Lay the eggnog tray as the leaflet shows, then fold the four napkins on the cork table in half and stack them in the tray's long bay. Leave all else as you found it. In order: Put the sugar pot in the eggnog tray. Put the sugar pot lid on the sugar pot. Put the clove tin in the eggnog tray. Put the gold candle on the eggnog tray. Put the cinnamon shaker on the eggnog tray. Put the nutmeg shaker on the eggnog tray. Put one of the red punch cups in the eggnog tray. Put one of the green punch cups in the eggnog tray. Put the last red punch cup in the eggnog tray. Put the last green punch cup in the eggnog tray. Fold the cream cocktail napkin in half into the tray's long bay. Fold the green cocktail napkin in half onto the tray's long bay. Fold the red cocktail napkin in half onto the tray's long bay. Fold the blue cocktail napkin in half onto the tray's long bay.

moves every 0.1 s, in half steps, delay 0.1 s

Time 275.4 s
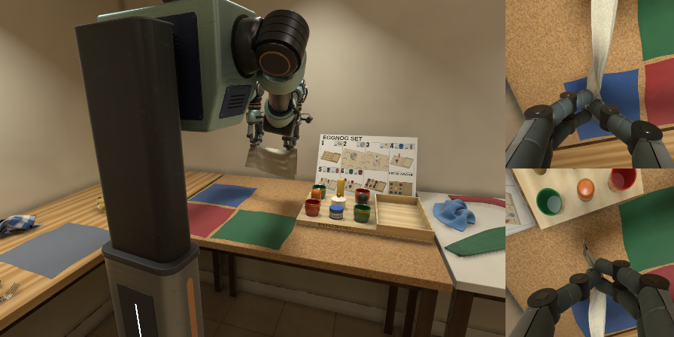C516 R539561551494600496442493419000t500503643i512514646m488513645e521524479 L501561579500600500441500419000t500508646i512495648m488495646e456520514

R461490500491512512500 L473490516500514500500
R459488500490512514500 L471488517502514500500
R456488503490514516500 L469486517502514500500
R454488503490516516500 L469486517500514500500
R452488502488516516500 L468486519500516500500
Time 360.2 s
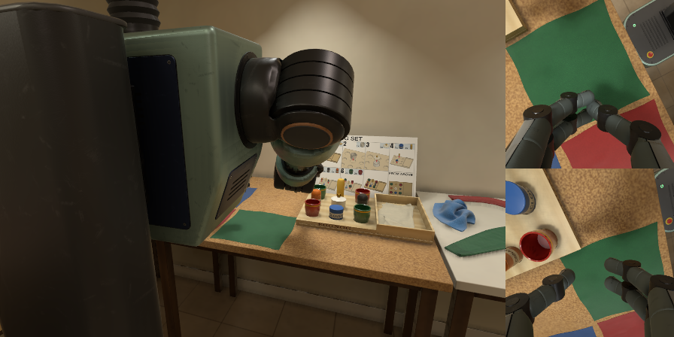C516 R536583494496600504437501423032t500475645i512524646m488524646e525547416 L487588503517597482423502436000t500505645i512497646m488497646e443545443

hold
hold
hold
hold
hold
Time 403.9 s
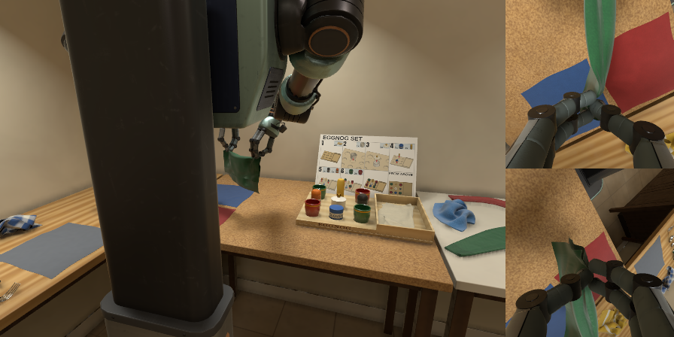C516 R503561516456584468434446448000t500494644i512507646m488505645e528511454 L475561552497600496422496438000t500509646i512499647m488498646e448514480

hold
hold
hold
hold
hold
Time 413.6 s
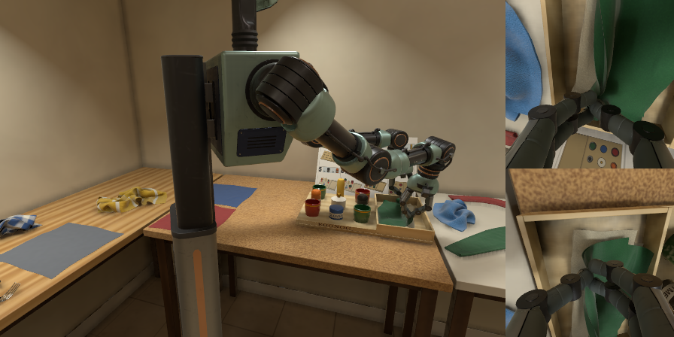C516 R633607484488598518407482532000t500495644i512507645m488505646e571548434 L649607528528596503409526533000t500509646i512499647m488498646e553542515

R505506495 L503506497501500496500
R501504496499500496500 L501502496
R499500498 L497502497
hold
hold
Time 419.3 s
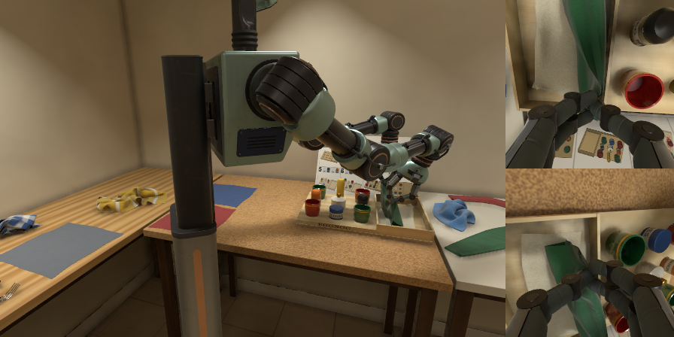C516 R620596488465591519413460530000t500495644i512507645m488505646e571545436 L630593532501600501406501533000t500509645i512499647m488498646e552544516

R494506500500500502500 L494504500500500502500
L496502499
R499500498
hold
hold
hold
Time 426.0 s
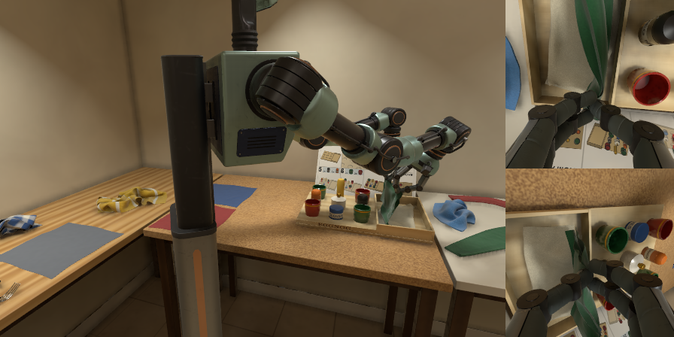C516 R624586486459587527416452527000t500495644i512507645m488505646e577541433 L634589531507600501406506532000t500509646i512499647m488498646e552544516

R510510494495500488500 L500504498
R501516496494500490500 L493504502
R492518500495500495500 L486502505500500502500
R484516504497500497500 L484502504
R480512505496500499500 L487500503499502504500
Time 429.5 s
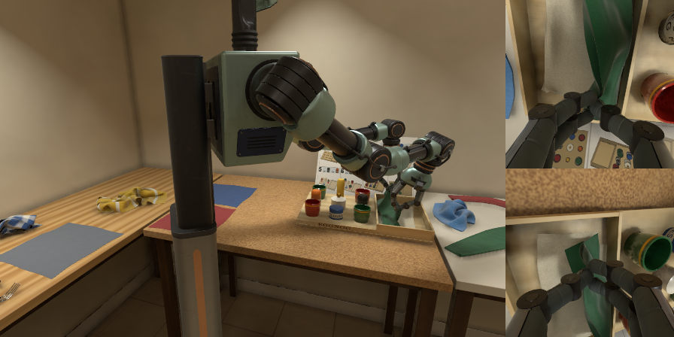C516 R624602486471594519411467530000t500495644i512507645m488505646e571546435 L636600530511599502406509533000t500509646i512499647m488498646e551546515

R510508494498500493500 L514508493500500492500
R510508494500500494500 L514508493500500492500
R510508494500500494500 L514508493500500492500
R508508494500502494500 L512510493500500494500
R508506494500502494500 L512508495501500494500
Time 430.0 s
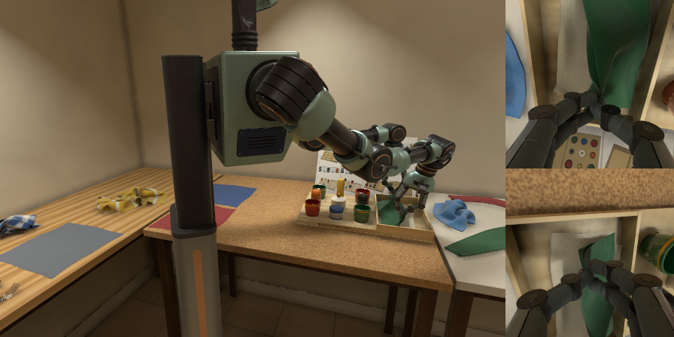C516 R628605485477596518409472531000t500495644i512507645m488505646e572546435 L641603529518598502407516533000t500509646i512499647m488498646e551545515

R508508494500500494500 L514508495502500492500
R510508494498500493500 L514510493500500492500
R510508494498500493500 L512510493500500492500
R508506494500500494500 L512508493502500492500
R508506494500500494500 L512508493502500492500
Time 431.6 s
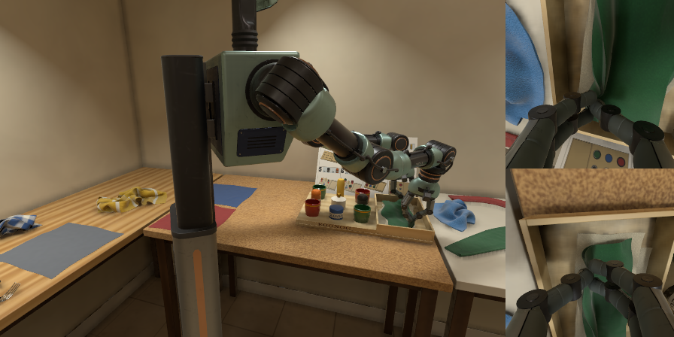C516 R634610483487598517407482532000t500495644i512507645m488505646e572547434 L650610526530595503410527534000t500509646i512499647m488498646e554541514

hold
hold
L494496499
hold
hold
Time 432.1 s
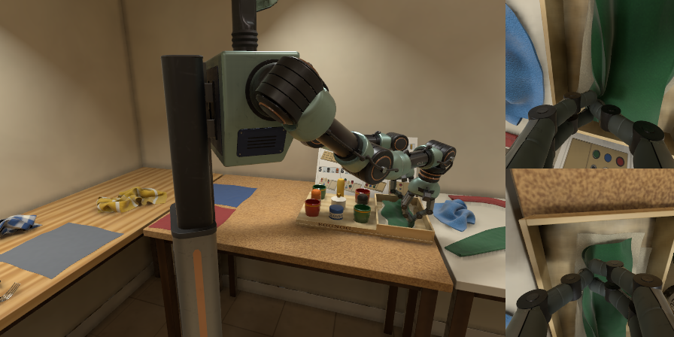C516 R634610483487598517407482532000t500495644i512507645m488505646e572547434 L650610526530595503410527534000t500509646i512499647m488498646e553542514

hold
R499494498 L499496498
R501490496499500498500 L499494498
R503484495 L499496498499500498500
R503486495499500498500 L499498496
R506494493499502496500 L499500498501500496500
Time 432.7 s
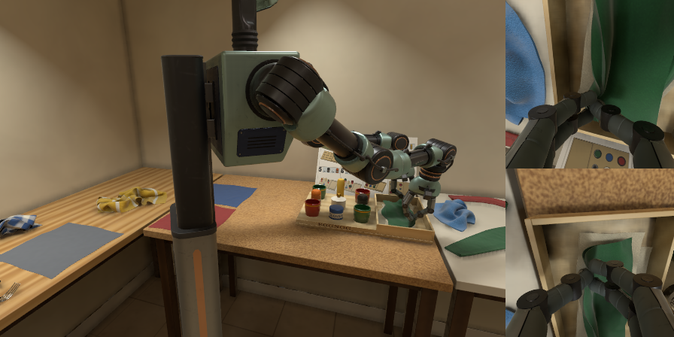C516 R635608482488598516407483532000t500495644i512507645m488505646e572547434 L650609526531595503410528534000t500509646i512499647m488498646e553542514

R508502494 L500498498
R505508495499500496500 L499502498500500498500
R505508495
R501506496 L497500497500500498500
R501504496500500498500 L497500497
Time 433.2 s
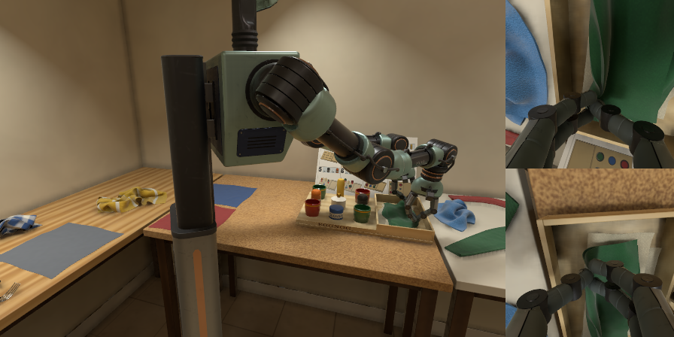C516 R637610481491598515406487533000t500495644i512507645m488505646e572546433 L651610525533595503411530534000t500509646i512499647m488498646e553542514

hold
hold
hold
R499496498499500498500 L496496499500500498500i500506497
Rt500499499i500501499m500502499 L498496500t500498498i500499499m500499499
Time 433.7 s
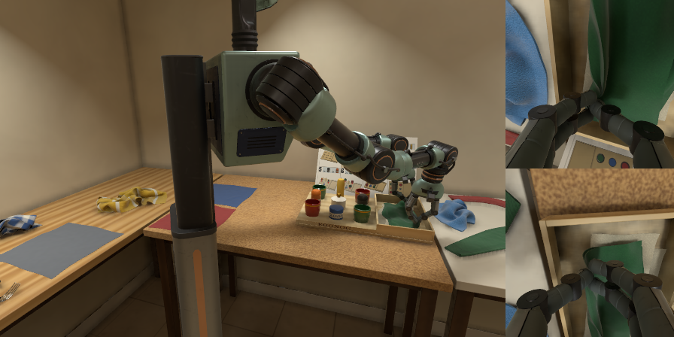C516 R638610481492599515406488533000t500495644i512507645m488505646e573546433 L651610525533594503411530534000t500509646i512499647m488498646e553542514

R499496498t500488501i500511501m500512501 L499494498t500509499i500486500m500486500
R500494498t500480502i500517501m500519501 Lt500517500i500481500m500483500
R503492497500500498500t500481502i500516501 L499494498499500498500t500518501i500483500m500481501
R503492497 L500494498t500511501i500484500m500486501
R501494496499500498500i500505500m500505500 L500494498
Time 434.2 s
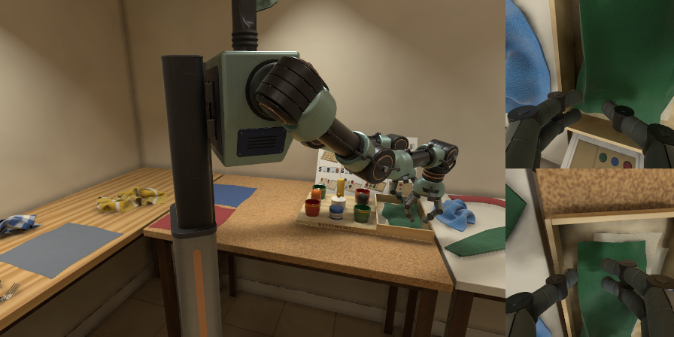C516 R639610481494599515406489533028t500477646i512522646m488522647e573546433 L652610525535594503411532534025t500524645i512483646m488481646e553543513

R500494498 L500492498500500498500i500494500
R500494498499500498500 L499494498
R500494498 L499496498499500498500
R500494498 L499494498
R500494498500500498500 L499494498
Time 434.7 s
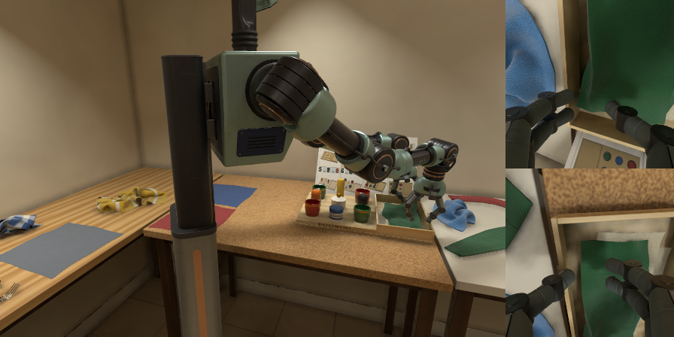C516 R640609480495599513406491533033t500475645i512525646m488525647e573546433 L653609525536593502412533533034t500526646i512475646m488475647e554542514

R501490496t500499500 L499488496500500498500
R501484496 L500478494502500499500
R504472493499500498500 L496470493
R504466491 L496460491502498500500
R503466486499498498500 L490458489499496504500
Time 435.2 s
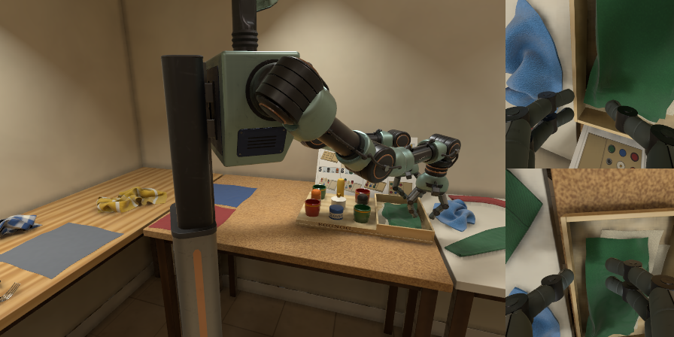C516 R641605479497599513406492533034t500474645i512525646m488525647e573546433 L654604523537593503412534533034t500526646i512475646m488475647e553543512

R504464483499496496500 L484458488496494507500
R505466479501494496500 L481460487495494511500
R505466479500492498500 L477460486495494511500
R504466476499490498500 L476460488495492511500
R501468478499492498500 L474462487495492513500
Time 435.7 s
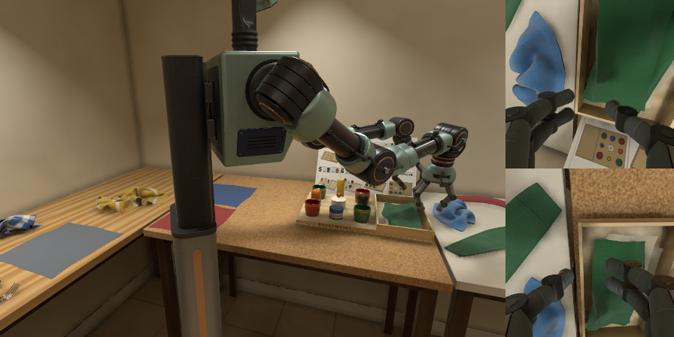C516 R643596475498599513404495528034t500474645i512525646m488525647e573547432 L650594520529596502408528527034t500526646i512475646m488475647e553543510

R501472480499492498500 L478462490495494511500
R502474482499492498500 L480466491496494509500
R502478484500494498500 L482474491496494509500
R501482486500496498500 L484478492496496507500
R500486490 L487482493499498506500
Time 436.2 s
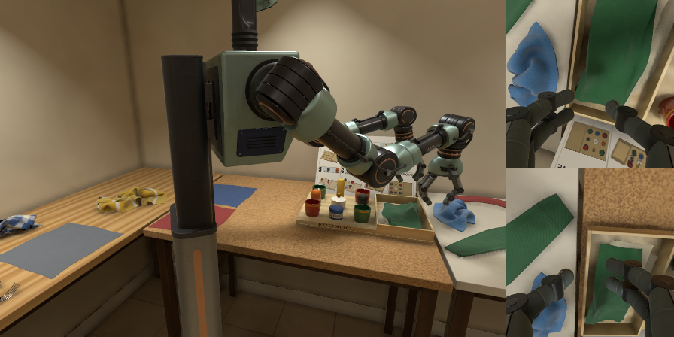C516 R645589470500599512402497521034t500474645i512525646m488525647e573548430 L645586518520598499404519520034t500526646i512475646m488475647e554541509

R498490493 L491488496499498504500
R499492496500498500500 L494492499
hold
hold
hold
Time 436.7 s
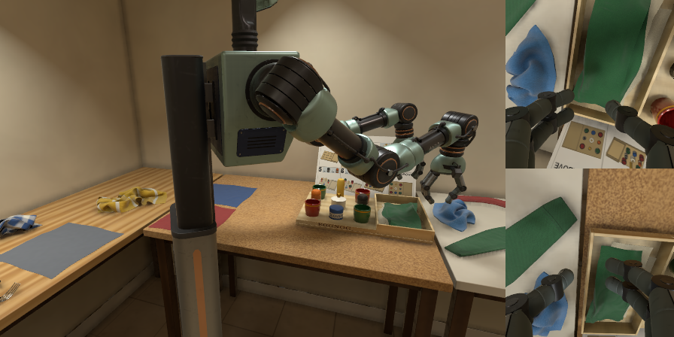C516 R645588469500599512402498520034t500474645i512525646m488525647e574548430 L643584517517598498403517519034t500526646i512475646m488475647e555540509

hold
hold
L498498500
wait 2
R496498499
hold
B499500501
B495497507
B487492520
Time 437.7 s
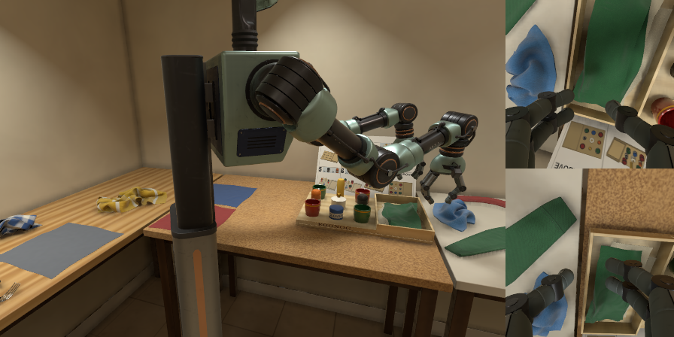C516 R645588469500599512402498520034t500474645i512525646m488525647e574548430 L644584517517598498403517519034t500526646i512475646m488475647e555540509

B478486534
R491494496500500498500 B470480546
B463475557
B458472567
R499496496 B455470571
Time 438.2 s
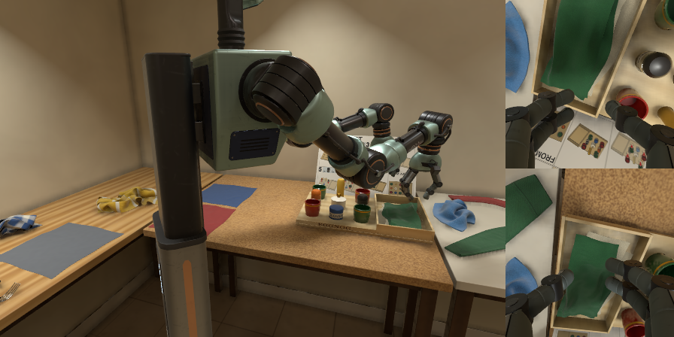C516 R631588479499599512400498506034t500474645i512525646m488525647e565548430 L623584527517598501402517506034t500526646i512475646m488475647e536540506

B454468574
B455468573
B458470569
B459472565
B466477554
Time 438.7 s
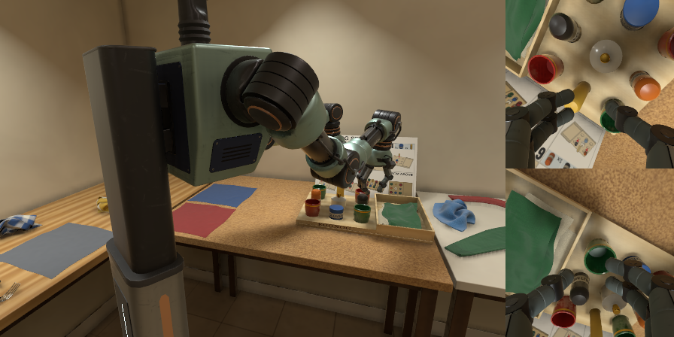C516 R599587493496599511402498479034t500474645i512525646m488525647e550548429 L578584537517598505404517479034t500526646i512475646m488475647e501539494

B472482544
B481488530
B490494517
B496499508
B491504514
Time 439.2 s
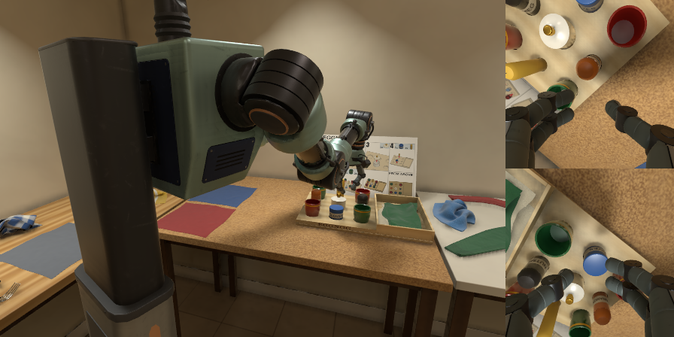C516 R581587496494599511406498465034t500474645i512525646m488525647e542547426 L554583537516598508408518465034t500526646i512475646m488475647e484539484

B480507528
B469509543
B460510555
B453512564
B450512569
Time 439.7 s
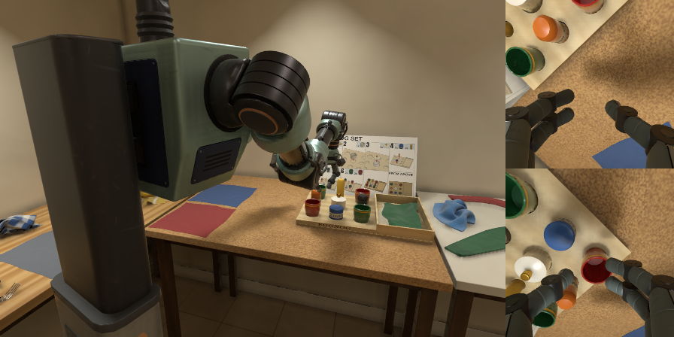C516 R557588505492599510412498453034t500474645i512525646m488525647e526549429 L526584542514598510413517454034t500526646i512475646m488475647e462540478

B449512572
B451512570
B454511565
B460510557
B468509547
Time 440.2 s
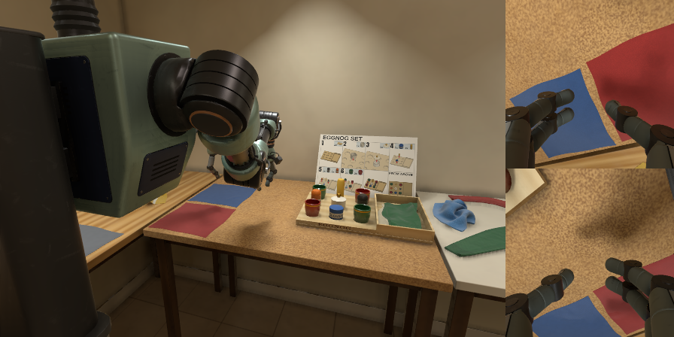C516 R503587509491599507427498432034t500474645i512525646m488525647e493548429 L463584537512598513428517433034t500526646i512475646m488475647e418540460

B478506532
B488503518
hold
hold
hold
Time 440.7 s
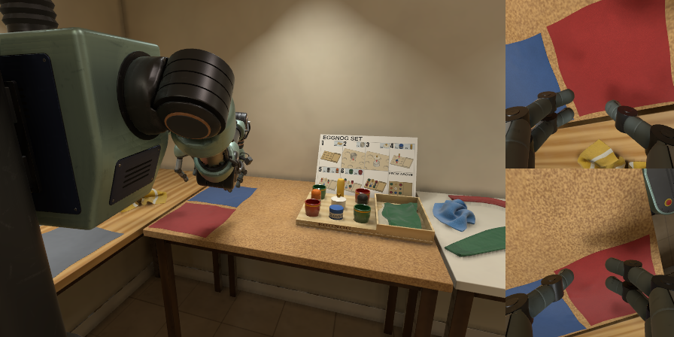C516 R481587507490599507434498425034t500474645i512525646m488525647e480547426 L438583530510598515435518426034t500526646i512475646m488475647e402539449

hold
hold
hold
hold
hold
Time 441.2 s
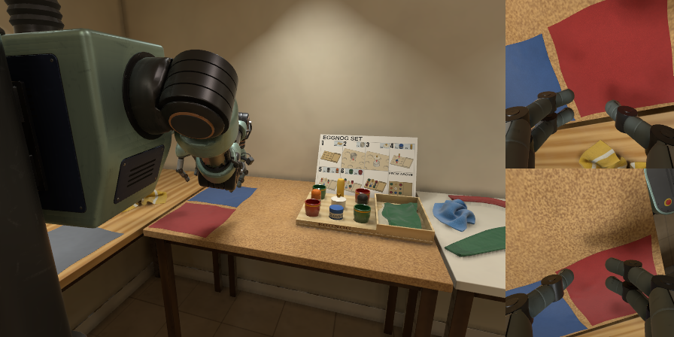C516 R482587507490599507434498425034t500474645i512525646m488525647e480548426 L439583530510598515435518426034t500526646i512475646m488475647e402540449

hold
hold
R490498498500496498500t500492500i500508500m500508500 L489500495498496500500t500508500i500492500m500492500
R482500500499490498500 L479504495496490501500
R472504503497484495500 L468508496493484502500
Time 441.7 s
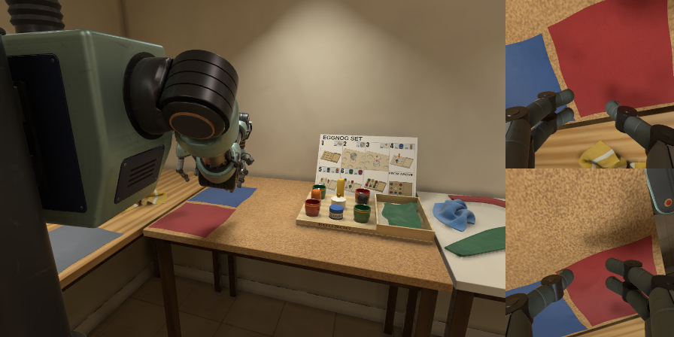C516 R481588508490599506435498424037t500472645i512526646m488526647e480548426 L438584530510599514436517425036t500527646i512474646m488474647e402540449

R467504508497480495500 L460512496491480504500
R461504509498478493500 L453514497491478504500
R459506508498476493500 L451514496491476504500
R461506507498476493500 L452514494491478504500
R466504506497480495500 L458512496491480504500
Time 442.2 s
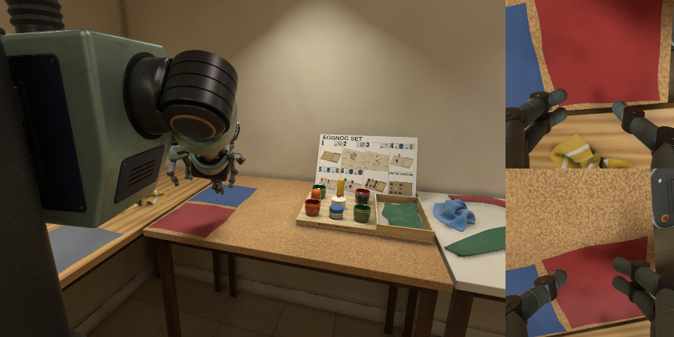C516 R472590510494600502450499413050t500466645i512533646m488533647e475542429 L428588530505600507451509413049t500534646i512467646m488467647e397541451

R472502503499484496500 L466510496493484504500
R479502501499488498500 L472506495495486503500
R486502499499490498500 L481504495495490503500
R490498500500494498500 L486502497498494501500
R494498499 L493500496498496500500
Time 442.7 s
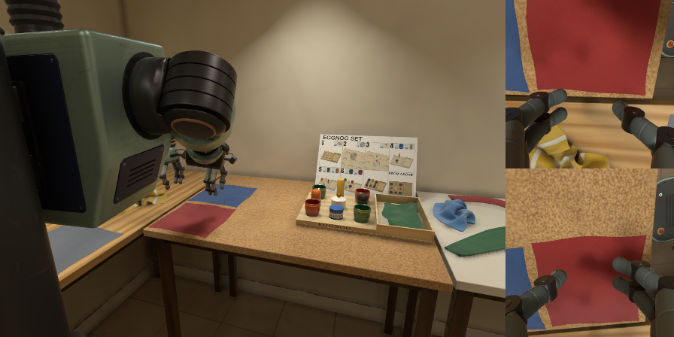C516 R465591512498600499463498407050t500466645i512533646m488533647e471536432 L419591529501600501464501407050t500534646i512467646m488467647e393541453

hold
hold
hold
hold
L500498498
R501506496e503502503 L500506498e501500504
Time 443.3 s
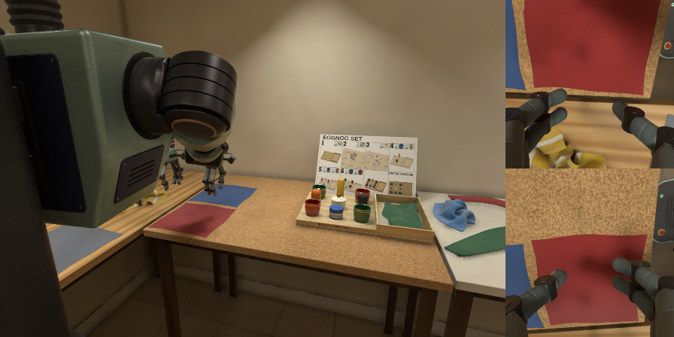C516 R465591512498600499464499407050t500466645i512533646m488533647e471535433 L418591529501600500466501406050t500534646i512467646m488467647e392541453

R501520496e503516503 L499518496e501516502
R501534496e503530503 L499534496e501530502
R501546496500498500500e503536503 L500546498e501536502
R501552496e503538503 L500552498e501538502
R501546496e503536503 L499546498e501536502
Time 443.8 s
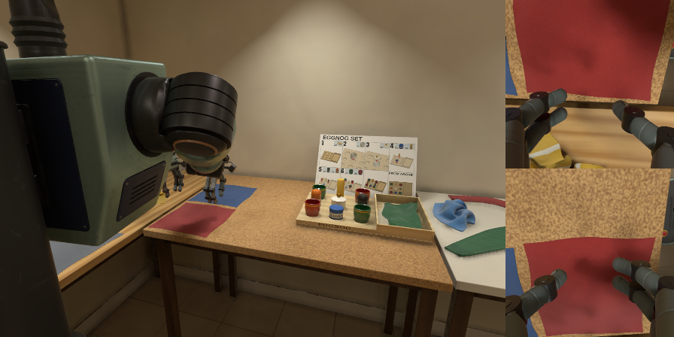C516 R465600512499600499465499406050t500466645i512533646m488533647e471542433 L418600529501600500466501406050t500534646i512467646m488467647e392547453

R500540494e503536503 L499540496e501536502
R499534496e503534503 L499534496e501534502
R499536496e503534505 L501536496e501536502
R501540496e503536503 L501540496e501536502
R501542496e503538503 L501542496e501536502
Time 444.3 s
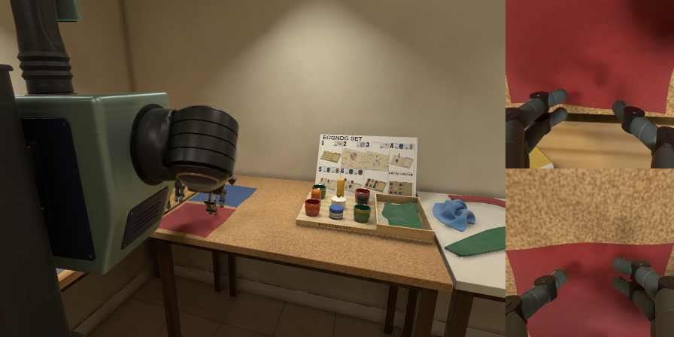C516 R465612512499600499465499406050t500466645i512533646m488533647e471553433 L418612529501600500466501406050t500534646i512467646m488467647e392559453

R501532496e503536503 L499532498e501534504
R501520496e501528502 L499520498e501528504
R499506496
L501496496
hold
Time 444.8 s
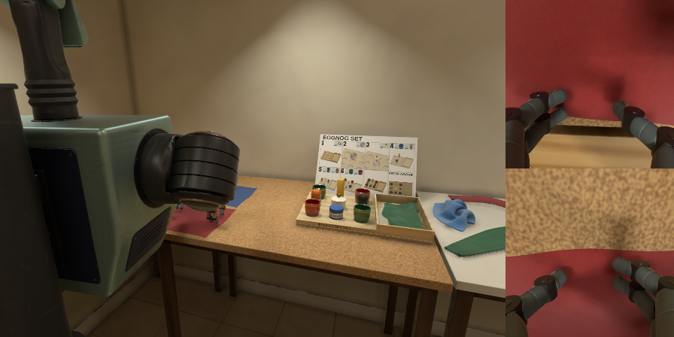C516 R464618512498600499465499406050t500466645i512533646m488533647e471563433 L418618530501600500466501406050t500534646i512467646m488467647e392568453

hold
hold
R501504496 L499504498
R501508496 L499510498502500500500
R501512496 L499512496
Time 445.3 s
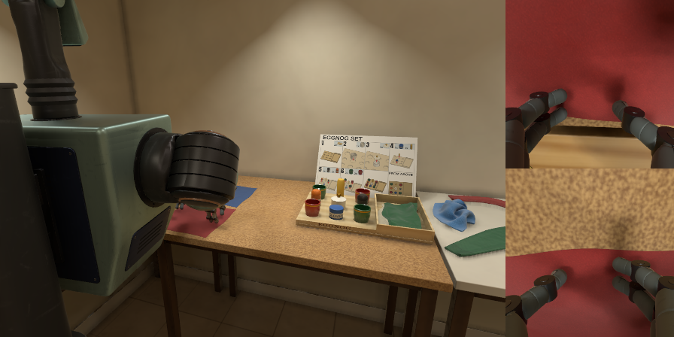C516 R464619512499600499465499406050t500466645i512533646m488533647e471562433 L418619529501600500466501406050t500534646i512467646m488467647e392568453

R501510496502500500500 L501508496
R501506496 L500506498
R501504496 L500504498
R501502496 L501504496
R501504496 L499504496502500499500
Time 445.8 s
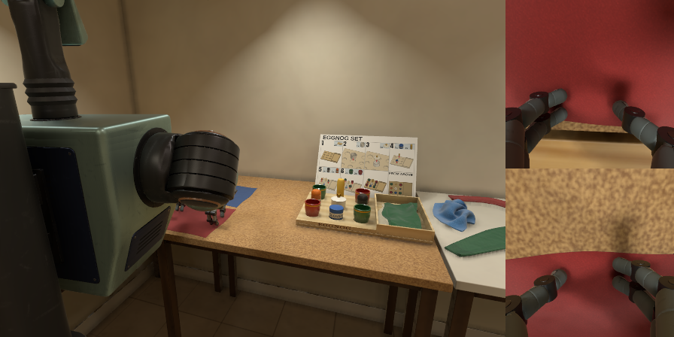C516 R465621512498600500465499406050t500466645i512533646m488533647e471563432 L418621529501600501466501406050t500534646i512467646m488467647e392568453

Ri500500501
L500504498500500500500
Lt500501500
Ri500501501
Rt500504500i500496500m500496500 Lt500496500i500504500m500504500
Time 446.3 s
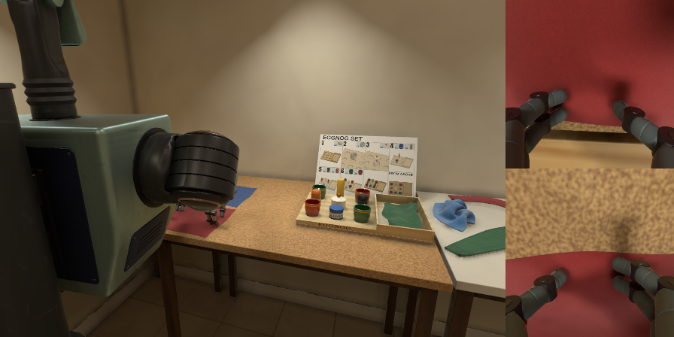C516 R465621512498600500465499406050t500466645i512533646m488533647e471563432 L418621529501600501466502406050t500534645i512467646m488467647e392569453

Rt500505500i500495500m500495500 Lt500495500i500505500m500505500
Lm500505500
Rt500505500m500495500 L500504498t500495500i500505500m500505500
Rt500505500i500495500m500495500 Lt500500499i500505500m500505500
Rt500505500m500495500 Li500505500m500505500
Rt500505500i500499500m500495500 Li500505500m500505500
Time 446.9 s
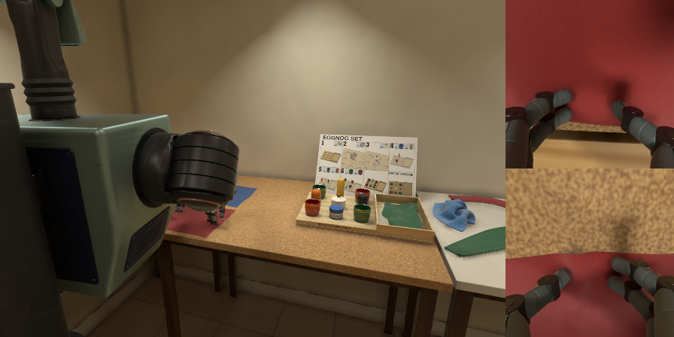C516 R464621512498600500465499406042t500470646i512532647m488526647e471563432 L418621529501600501466501406042t500533646i512474647m488473647e392569453

Rt500506500i500499500m500495500 Li500505500m500505500
Ri500499500m500495500 Lt500501501i500505500m500505500
Rt500506500i500499500m500495500 Li500505500m500505500
Rt500501500i500499500m500495500 Li500505500m500506500
Rt500500499m500495500 Li500505500
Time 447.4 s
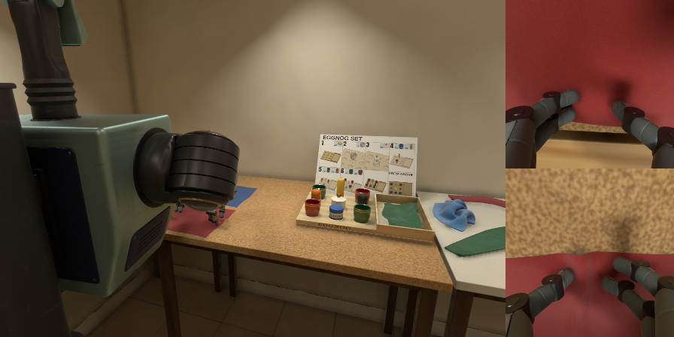C516 R465621512498600500465500406036t500474646i512534647m488519647e471563432 L418621530501600502466503406037t500533645i512480647m488477647e392569453

Rm500495500 Li500505500m500507499
Rm500495500 Li500505500m500502499
Rm500495500 Li500505500
Rm500495500 Lt500501500i500505500
Rt500500501m500495500 Li500505500
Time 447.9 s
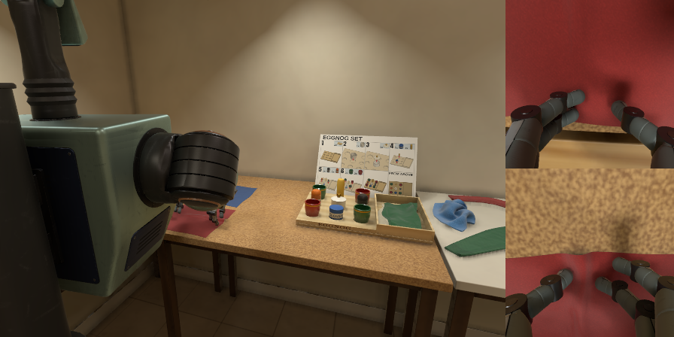C516 R465621512498600500465499406033t500473645i512533646m488513647e471563432 L418621530501600502466502406032t500533645i512487647m488480647e392569453

Rt500500501m500495500 Li500505500
Rm500494500 Li500506500
Rm500494500 Lt500499500i500501499
Rm500494500 Lt500496499i500504498m500503499
Rt500502500m500496500 Lt500497500i500502499m500503500
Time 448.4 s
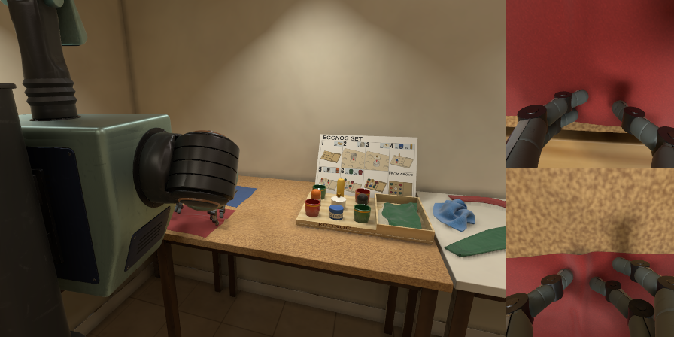C516 R465621512498600500465500406029t500473646i512533647m488506647e471563432 L418621530502600502466503406031t500533645i512490647m488480646e392569453

Rt500506498i500496499m500497498 Lt500496500i500501500m500504500
Rt500509497i500494499m500496497 Lt500496501i500499501m500504501
Rt500512497i500492499m500495497 Lm500504500
Rt500508498 Lt500495500i500499500m500505500
Ri500493499m500497499 Lt500494500m500506500
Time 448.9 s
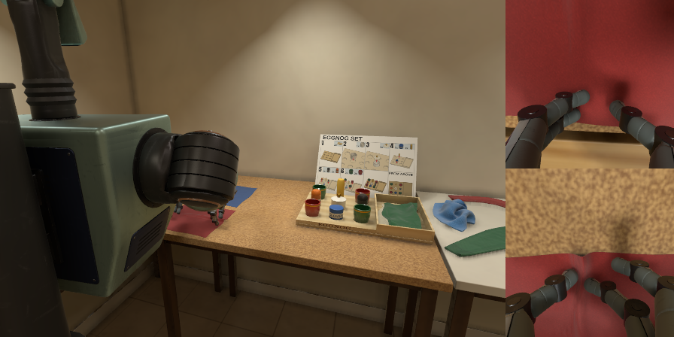C516 R464621512498600500465499406018t500480644i512531646m488500645e471563432 L418621529501600502466502406026t500531646i512491647m488483647e392569453

Rt500503499i500492499m500497499 Lt500494500m500505500
Rm500497499 Lm500505500
Lt500493499m500506499
Rt500502500i500494500m500497500 Lt500493499m500506500
Rt500502500 Lt500493499m500505500
